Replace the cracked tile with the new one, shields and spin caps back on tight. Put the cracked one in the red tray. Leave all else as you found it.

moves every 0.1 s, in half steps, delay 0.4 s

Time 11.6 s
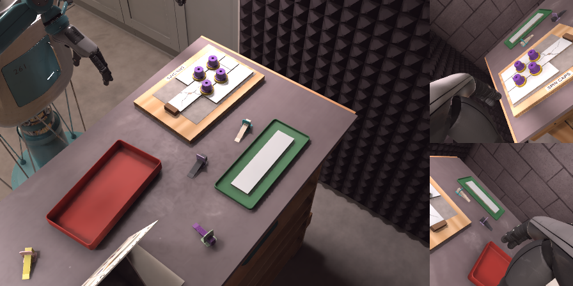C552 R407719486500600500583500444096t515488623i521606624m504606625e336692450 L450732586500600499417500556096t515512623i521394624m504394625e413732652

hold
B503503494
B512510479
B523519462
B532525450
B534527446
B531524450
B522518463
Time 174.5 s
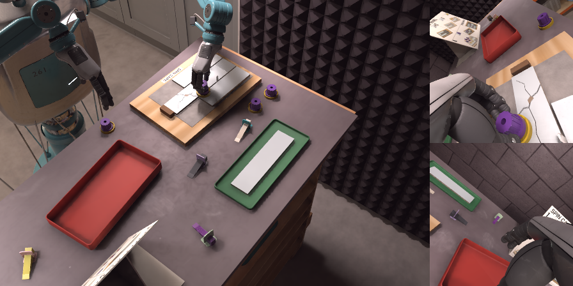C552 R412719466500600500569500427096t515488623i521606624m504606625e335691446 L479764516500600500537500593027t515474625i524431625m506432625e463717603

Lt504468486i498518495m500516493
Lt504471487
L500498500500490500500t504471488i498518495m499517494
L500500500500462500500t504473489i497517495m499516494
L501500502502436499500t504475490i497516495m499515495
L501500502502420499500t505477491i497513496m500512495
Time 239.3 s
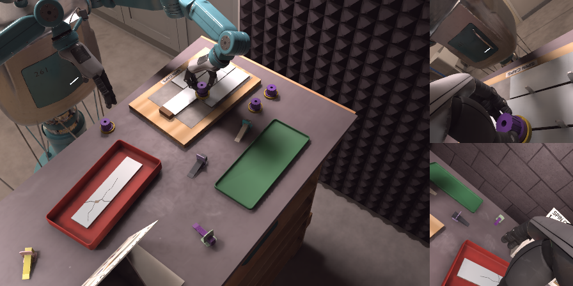C552 R414719467500600500569500428096t515488623i521606624m504606625e337691447 L478765514500600499597500475022t515472624i524436625m507435625e459716559

Li499507498m500509497
hold
hold
hold
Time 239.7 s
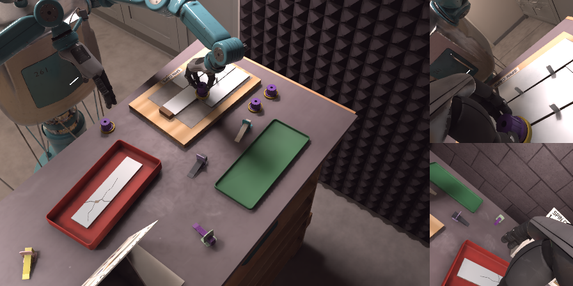C552 R414719467500600500569500428096t515488623i521606624m504606625e337691447 L478764514500600500585500448022t515472624i524436625m506436625e453710550

L500498500
hold
hold
L500498500500496500500t500492498i499503499m500505498
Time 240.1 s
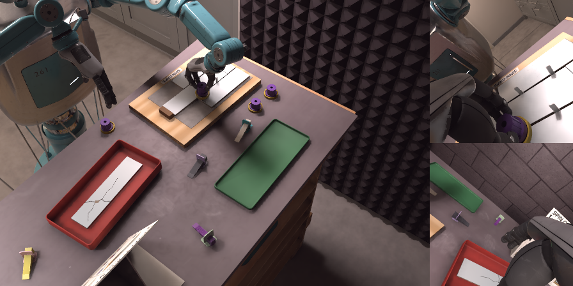C552 R414719467500600500569500428096t515488623i521606624m504606625e337691447 L478764514500600500586500448022t515472624i524436625m507436625e453710550

L500498500500492500500t500499500i500501500m500501500
L500498500500480500500t500501500i500499500m500499500
L500498500499464498500t500501500i500498500m500499500e519504530
L500500500499434498500t500502500i500498500m500498500e533506563
L500502500500406500500t500502500i500497500m500497500e541510598
L501500502500392500500t500503500i500497500e544512621
L501498502498390501500i500497500m500497500
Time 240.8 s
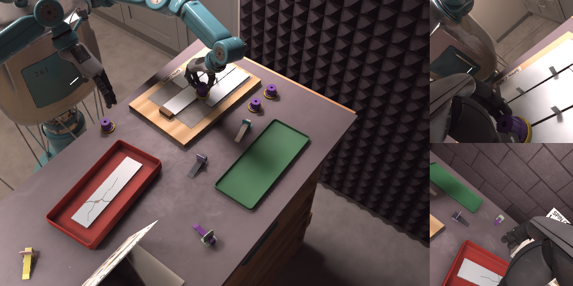C552 R414719467500600500569500428096t515488623i521606624m504606625e337691447 L478764514500600500589500455024t514474624i525436625m507434626e454710551

L500498500498390501500t501500500
L500498500498388501500t501500500i499499500
Re500500500 L500500500498388501500i499499500e493482612
L498502501498392501500
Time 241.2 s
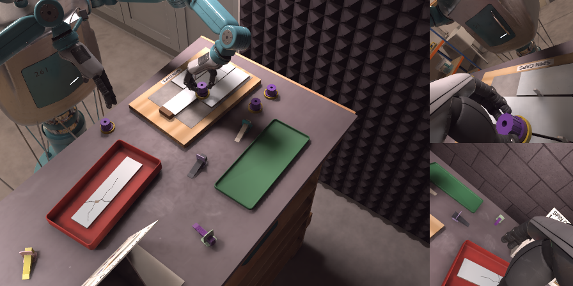C552 R414719467500600500569500428096t515488623i521606624m504606625e337691447 L478764514501600501597499525030t514476624i525432625m507431626e463712576

L498502501498400501500
L498500501498410499500e481464547
L498500501498416501500
L498500501498422501500e486468515
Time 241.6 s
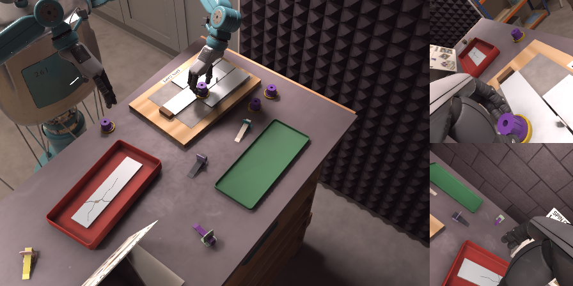C552 R414719467500600500569500428096t515488623i521606624m504606625e337691447 L478764514501600501556499583032t515477624i524430625m507430626e463710595

L500500500500426500500e494488508
L500500500500424500500e502502493
L502500499500418500500e509512481
L501500498499412498500e515520464
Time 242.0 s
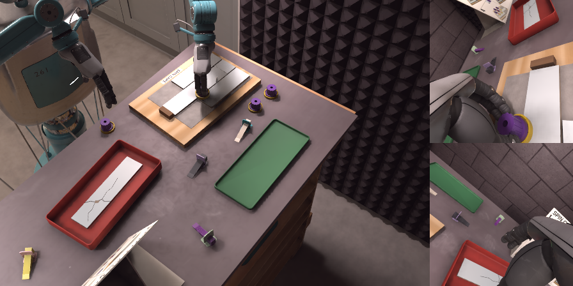C552 R414719467500600500569500428096t515488623i521606624m504606625e337691447 L478764514500600500491500600032t515477624i524430625m507430626e459702606

L502498499499402498500
L502500499499394498500
L499498498499390498500
L499500498500388500500
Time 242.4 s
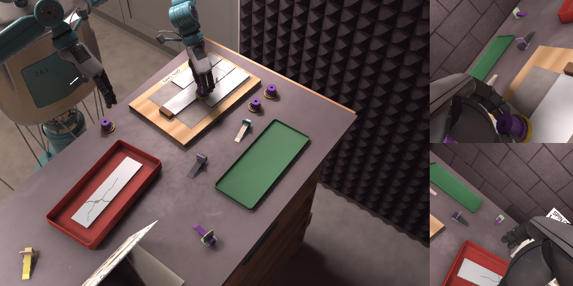C552 R414719467500600500569500428096t515488623i521606624m504606625e337691447 L478764514499600501439499579032t515477624i524430625m507430626e460702605

L500500500500388500500
L498502501502390499500e481488399
L498502501502390501500
L498500501502390499500e480510416
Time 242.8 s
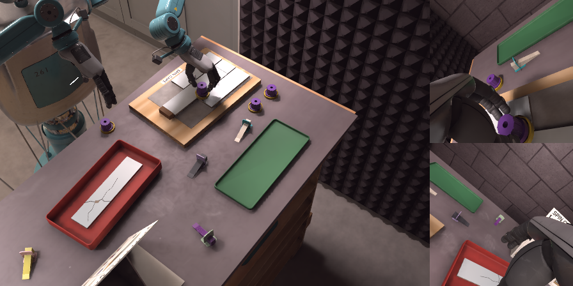C552 R414719467500600500569500428096t515488623i521606624m504606625e337691447 L478764514500600499400500506032t515477624i524430625m507430626e460699584

L500500500500390500500
Re500500500 L500500500500396500500e479516435
L498500499500432500500
L499498498500474500500
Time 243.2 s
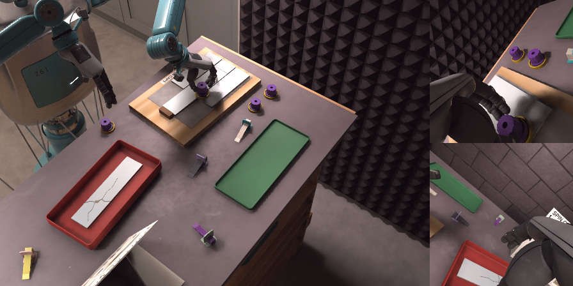C552 R414719467500600500569500428096t515488623i521606624m504606625e337691447 L478764514500600500421500439032t515477624i524430625m507430626e458699569

hold
hold
L500502500
hold
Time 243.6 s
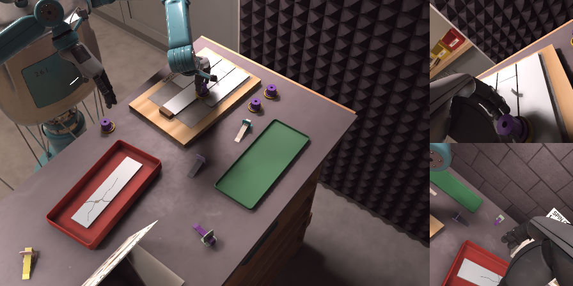C552 R414719467500600500569500428096t515488623i521606624m504606625e337691447 L478764514500600499479500402032t515477624i524430625m507430626e454702557

hold
L501502502
hold
hold
hold
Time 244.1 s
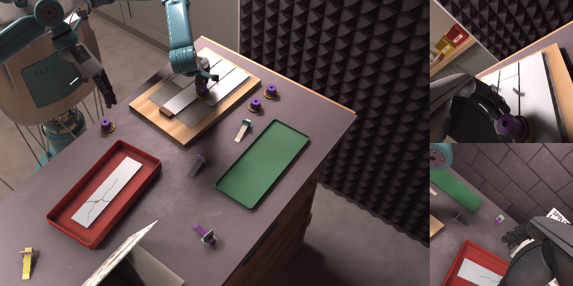C552 R414719467500600500569500428096t515488623i521606624m504606625e337691447 L478764514500600500481500402032t515477624i524430625m507430626e454702556

Lt500496500i500505500m499506499
hold
Lt500496501i500505500m500506500
Lt500498500i500501500m500501500
Lt501487496i499506498m500505497
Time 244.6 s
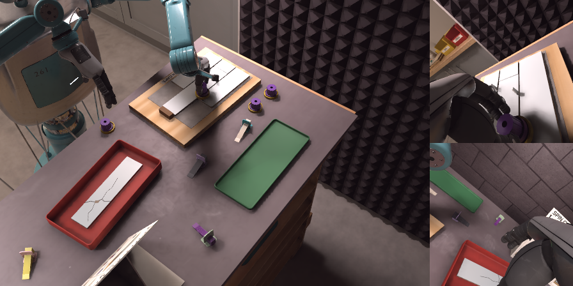C552 R414719467500600500569500428096t515488623i521606624m504606625e337691447 L478764514500600500481500402032t515477624i524430625m507430626e454702557

Lt502476492i498511496m499510495
L500500500502512499500i498511496m499511495
L500500500500540500500t503476492i499512496m500511496e499478517
L500500500500568500500m500511496
L500500500500590500500t502477492
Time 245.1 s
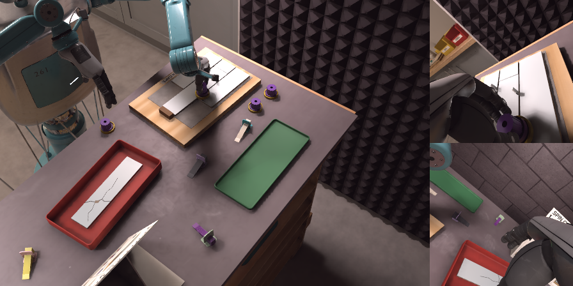C552 R414719467500600500569500428096t515488623i521606624m504606625e337691447 L478764514500600500481499402022t515473624i524435625m506436625e454702557

L502500499500604500500t501478493i498511497m500510496
L502500499498608501500t501480493i498510497e515478579
L502500499498608501500t501481494i498509498m500508497e520498590
L502500499500606500500t501483495i498508498
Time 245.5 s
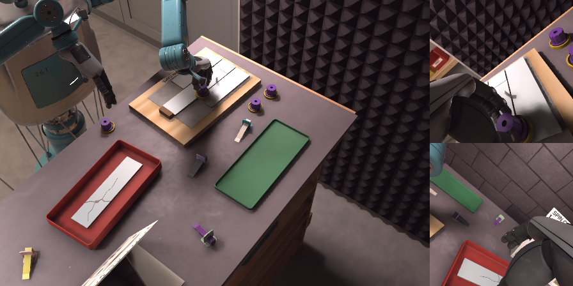C552 R414719467500600500569500428096t515488623i521606624m504606625e337691447 L478765514500600500447500415020t516472624i524436625m506436624e454699560

L502500499500606500500t501484496m500507498
L502500499501606502500t501485496i499508498
L500500500501606502500t500486496i499507498m500506498
L500502500500606500500t500486496
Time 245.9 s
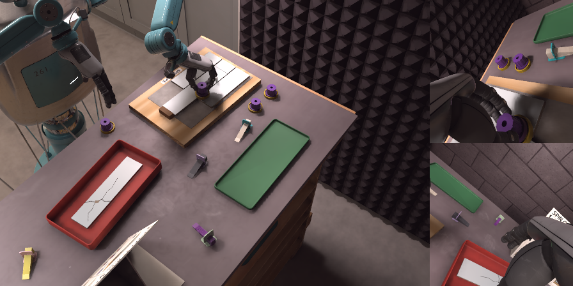C552 R414719467500600500569500428096t515488623i521606624m504606625e337691447 L478765514500600500402500479021t516472624i524436625m506436625e458696576

L500502500498600501500t500488497i499506498m500505498e496532572
L500502500499592502500
L500502500500586500500t500487496
L500500500500584500500t500486496i499507498m500506498e505532511
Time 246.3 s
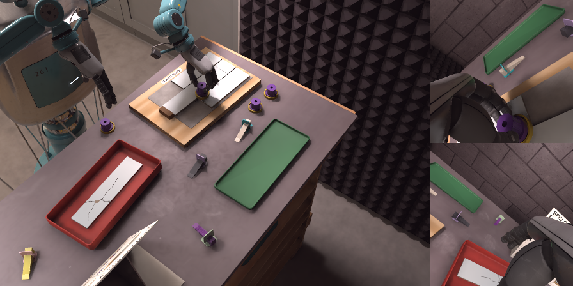C552 R414719467500600500569500428096t515488623i521606624m504606625e337691447 L478765514500600501416499555021t516472624i524436625m507436625e461702598

Re500500500 L500500500500584500500t500485496e511544495
L500502500500586500500t500484495i499508498m499507497
L500502500500592500500
L500500500500596500500
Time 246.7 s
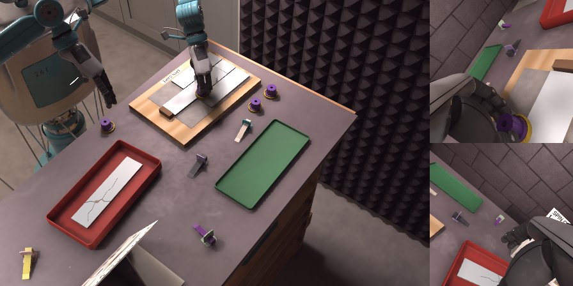C552 R414719467500600500569500428096t515488623i521606624m504606625e337691447 L478765514500600500468500595022t516472624i524435625m507436625e461708608

L500500500500602500500
L500502500500606500500
L500502500500608500500
L500500500502610499500e489502378
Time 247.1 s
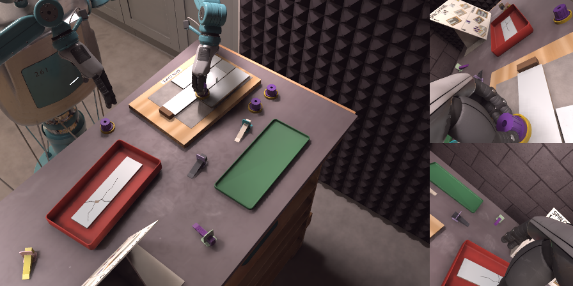C552 R414719467500600500569500428096t515488623i521606624m504606625e337691447 L478765514500600500541500591021t516471624i524435625m506436625e464717600

L500500500502610499500i498509497
L500500500501606498500
L498502501501588498500e469482407
L498502501501568498500t500483495m500508497e469460430
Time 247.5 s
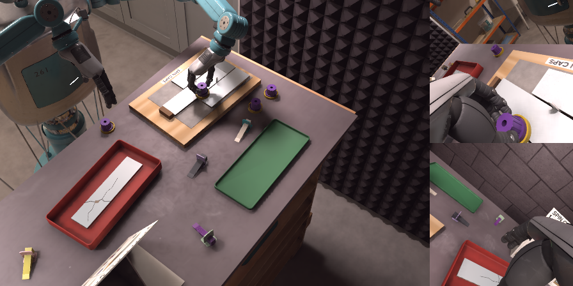C552 R414719467500600500569500428096t515488623i521606624m504606625e337691447 L478765514499600499589501545021t516471624i524435625m506436625e465719584

L500500500501558498500t500480494i499509497e466454441
L500500500501552498500t500479493i499510497m500508497e467460451
L500500500501534498500
hold
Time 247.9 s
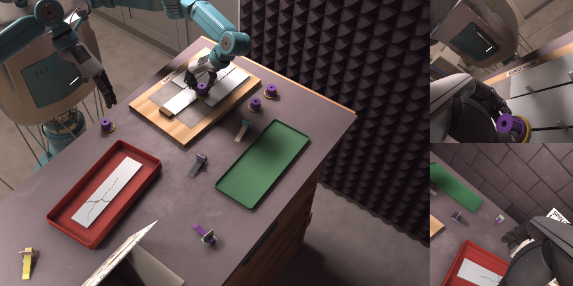C552 R414719467500600500569500428096t515488623i521606624m504606625e337691447 L478765514499600499597501476021t516472624i523436625m506437624e460718561

hold
hold
L501500502503496497500t499484496i499507498m500506498
L501500502501490498500t500494498i500503499m500502499
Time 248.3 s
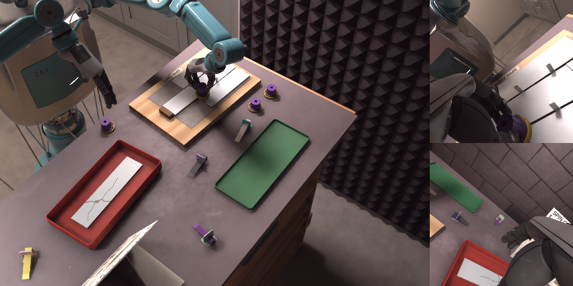C552 R414719467500600500569500428096t515488623i521606624m504606625e337691447 L478765514499600499586500448021t516472624i524436625m506437624e454711551

L500500500501480498500t500501500i500499500m500499500
L500500500501464498500t500501500m500499500
L501502502502434499500t500501500i500498500m500499500e530512558
L502502501500406500500t500501500i500498500m500498500
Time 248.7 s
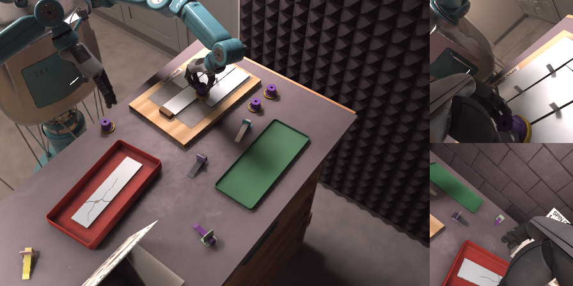C552 R414719467500600500569500428096t515488623i521606624m504606625e337691447 L478765514499600500586500450021t516472624i524436625m506437625e454711551

L503500503500392500500t501502500i500497500m500497500e540506622
L501498502499388498500t501501500m500496500e534506632
L502498501499388498500t500501500
L502498501499388498500i500499500m500498500
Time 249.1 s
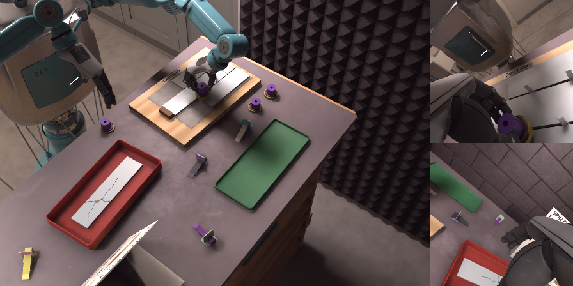C552 R414719467500600500569500428096t515488623i521606624m504606625e337691447 L478765514500600500599500484026t515475624i524434625m506435625e457712557

L501498502498390501500i500499500m501498500
L500498500498392501500i500499500
L500500500498400499500e483478576
L498500501498408499500
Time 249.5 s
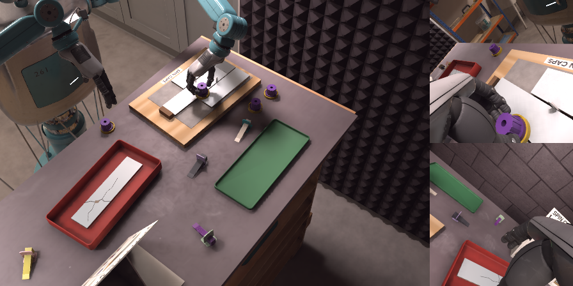C552 R414719467500600500569500428096t515488623i521606624m504606625e337691447 L478765514501600501579499561030t516476624i524431625m506431625e464713583

L498500501498416499500i500499500
L500500500498420501500
L499500498498424501500e495490506
L499500498500420500500e505514496
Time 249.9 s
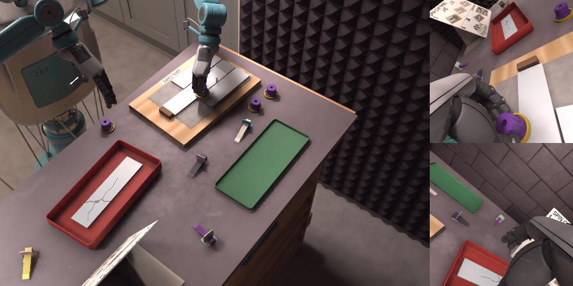C552 R414719467500600500569500428096t515488623i521606624m504606625e337691447 L478765514500600501514499599031t516476624i524430625m507430625e462710603

L502500499500414500500e511524482
L502498499499406498500e512510463
L502498499499398498500
L501498498499392498500
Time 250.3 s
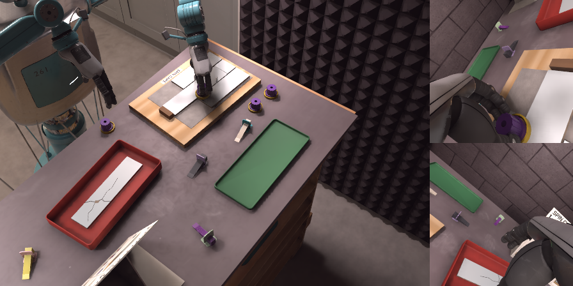C552 R414719467500600500569500428096t515488623i521606624m504606625e337691447 L478765514499600501451499587032t516476624i524430625m507430625e460706607

L499500498500390500500e499472396
L500500500500390500500
L500500500502390499500e485480392
L498502501502390499500
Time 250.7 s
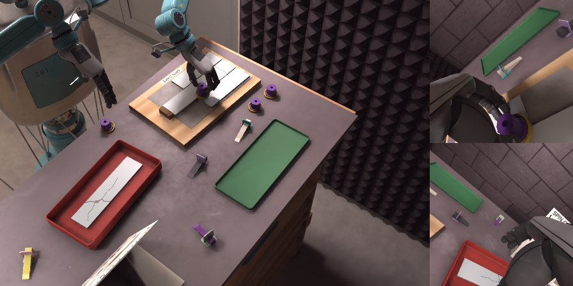C552 R414719467500600500569500428096t515488623i521606624m504606625e337691447 L478765514499600500409499541032t516476624i524430625m507430625e462707600

L500500500502390499500e479498408
L498502501502390501500e473496416
L498500501502390501500e474502420
L499500498502400499500e475506436
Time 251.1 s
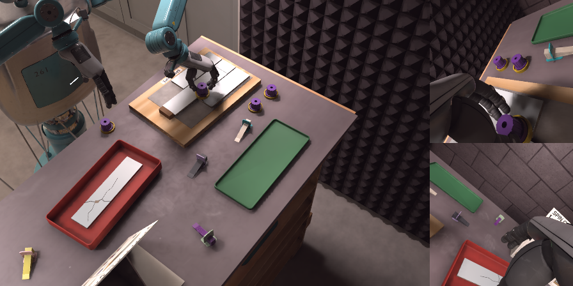C552 R414719467500600500569500428096t515488623i521606624m504606625e337691447 L478765514500600499407500462032t516476624i524430625m507430625e461702579

L499500498500440500500
L500498500499480498500
hold
hold
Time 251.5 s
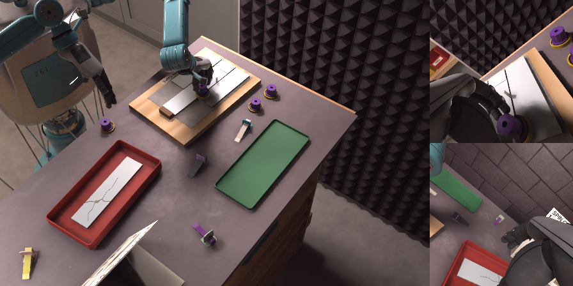C552 R414719467500600500569500428096t515488623i521606624m504606625e337691447 L478765514499600500464500407032t516476624i524430625m507430625e456702561

Lt500498500i500502500m500502500
Lt500496500i500504500m500504500
L500500500
Lt499497500i500504500m500504500
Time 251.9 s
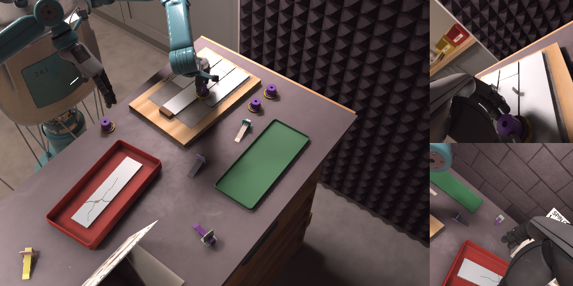C552 R414719467500600500569500428096t515488623i521606624m504606625e337691447 L478765514500600500481500402032t516476624i524430625m507430625e454703556

Lt499501500i500499500m500499500
Lt501485496i499506499m499506498
Lt503471490i498513496m499513495
Lt503469488i498514495m499514494
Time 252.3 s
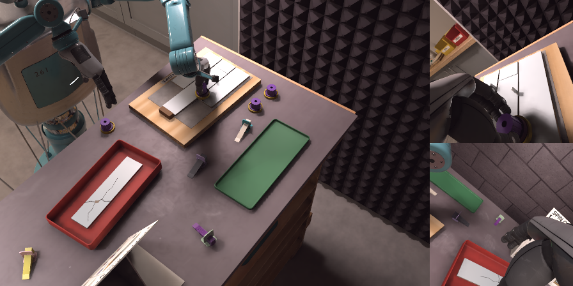C552 R414719467500600500569500428096t515488623i521606624m504606625e337691447 L478765514500600500481500402025t515474624i524434625m507434625e454703556

L501500502500506500500t503469487i498514495m500514494
L501500502500532500500t503470488i497515495m500515494
L501500502500560500500t502471489i497514496m500514495
L501500502500586500500t502474490i498512496m500512495e507468546
L502500501500602500500t501477492i499511497m500510496
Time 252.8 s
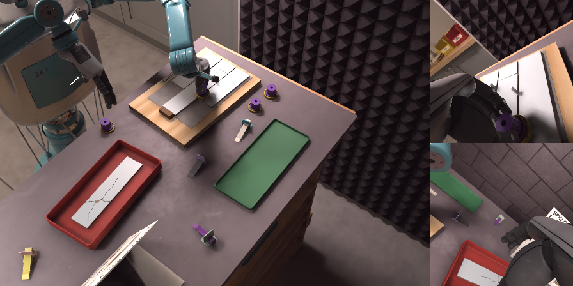C552 R414719467500600500569500428096t515488623i521606624m504606625e337691447 L478765514500600500481500402020t516470624i524436625m506435624e454703556

L502500501500608500500t501480494i499509498m500509497
L502500501501608502500t501483494i499507498m499507497
L502502499501608502500t501484495i498506498
L502502499498608501500t500486496i499505498m500505498
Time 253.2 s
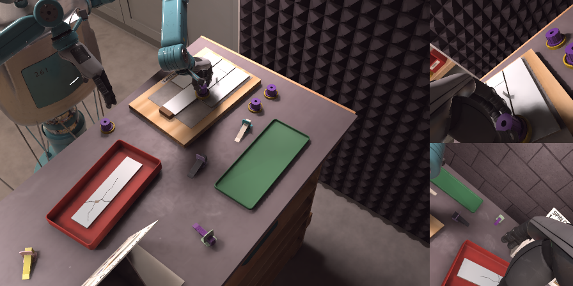C552 R414719467500600500569500428096t515488623i521606624m504606625e337691447 L478765514500600500444500417020t516471624i524436625m506436625e455699562

L502500501498608501500t500487497
L502500501500608500500t501484495i499506498m500506498
L502502499500608500500t501482495m500507498
L500502500498606501500i499507498
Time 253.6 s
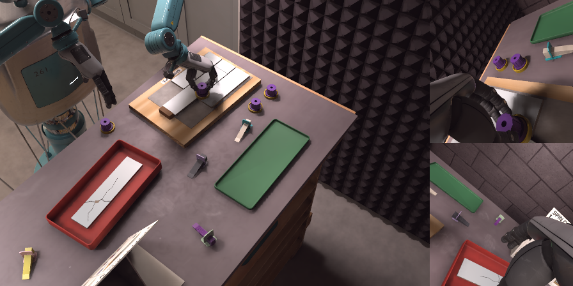C552 R414719467500600500569500428096t515488623i521606624m504606625e337691447 L478765514500600501402500482021t515472624i524436625m506436624e459697580

L502500501498598501500t501481494i499508498m500508497
L502502499498590501500t501481494
L502502499498584501500
Re500500500 L502500499501582502500t500482494e508536498
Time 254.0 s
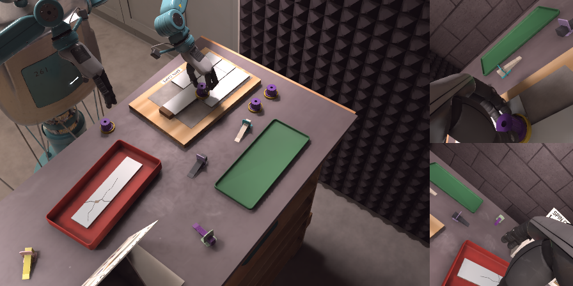C552 R414719467500600500569500428096t515488623i521606624m504606625e337691447 L478765514500600501418499558021t515472624i524436625m506436624e461704601

L502500499501584502500t500483495
L502502499501590502500
L500502500500596500500i498508498m500507497
L500502500500602500500
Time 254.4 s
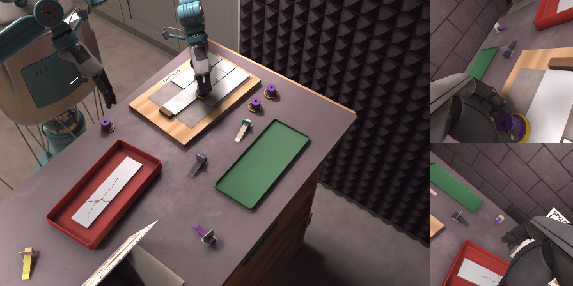C552 R414719467500600500569500428096t515488623i521606624m504606625e337691447 L478765514500600500473500596021t516471624i524436625m506435625e461711609

L499502498501606502500t500484495
L499502498501608502500
L499502498501608502500
L499502498502610499500e482498374
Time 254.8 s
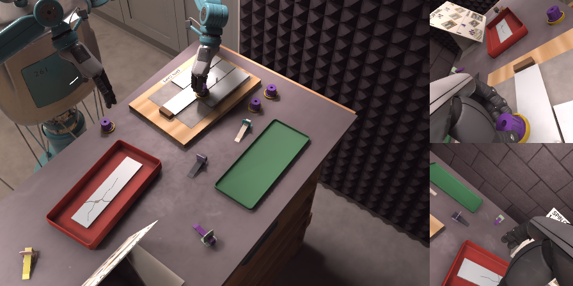C552 R414719467500600500569500428096t515488623i521606624m504606625e337691447 L478765514501600501537499593021t516471624i524435625m506435625e464717601

L499502498502608499500
L498500499502594499500e468488399
L498502499502572499500e469470422
L498502499502560499500e465458437
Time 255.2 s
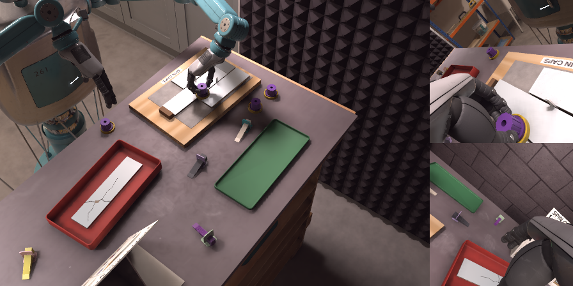C552 R414719467500600500569500428096t515488623i521606624m504606625e337691447 L478765514500600499592500539021t516471624i524435625m506435625e465720579

L498500499502556499500e463460446
L500500500502538499500t500482495m500507498
hold
hold
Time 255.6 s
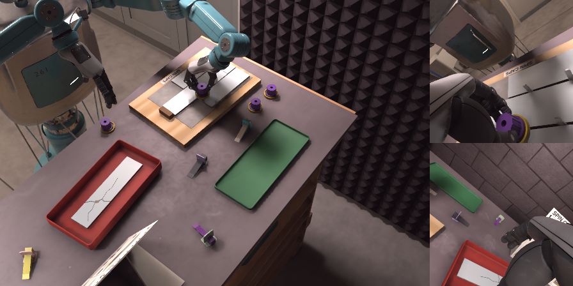C552 R414719467500600500569500428096t515488623i521606624m504606625e337691447 L478766514499600499596500473021t516471624i524436625m506435624e459717558

hold
L498500501501496498500t500486496i499506498m500506498
L498500501502492499500t500494498i500503499m500503499
L498500501500480500500t500501500i500499500m500499500
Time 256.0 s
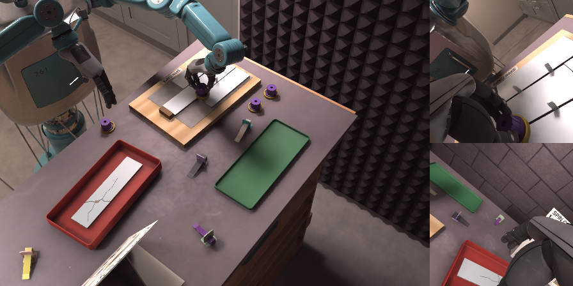C552 R414719467500600500569500428096t515488623i521606624m504606625e337691447 L478766514499600499586500448021t515471624i524436625m506435625e454712551

L500500500500464500500
L500502500500434500500t501501500i500498500m500498500e529510556
L500502500500406500500t501501500i500497500m500498500e542512594
L502500501500392500500t501502500i500497500m500497500
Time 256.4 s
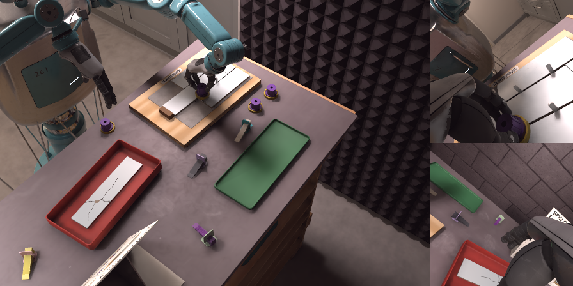C552 R414719467500600500569500428096t515488623i521606624m504606625e337691447 L478766514500600500587500451022t515472624i524436625m506435625e454712551

L501498502500388500500t501502500e531502628
L500496500499388498500t500502500i500498500m500498500
L500498500498390499500
L501500502498390501500m500499500e496480614
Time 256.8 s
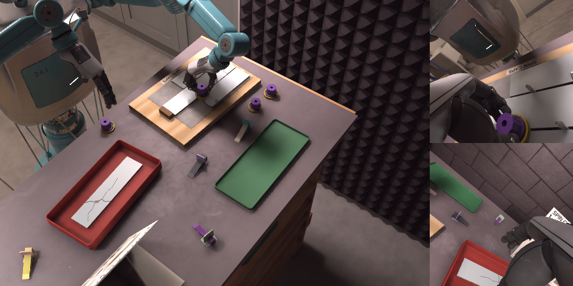C552 R414719467500600500569500428096t515488623i521606624m504606625e337691447 L478766514500600500600500494026t515475624i524433625m506433625e460713563

L501500502498392501500i500499500
L500498500498400499500
L500500500498412499500e482468547
L500500500498420501500
